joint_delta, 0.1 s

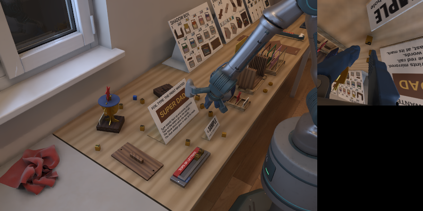R joints 1 17 135 -65 36 129, 437 -139 57, 15 -53 -83, 96 28 0, 28. Torso joints 34. Base. Camera 472 855 785, 15 -79 -60, -98 -18 -1

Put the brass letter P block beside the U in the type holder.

R499507506476497523500 B500500500
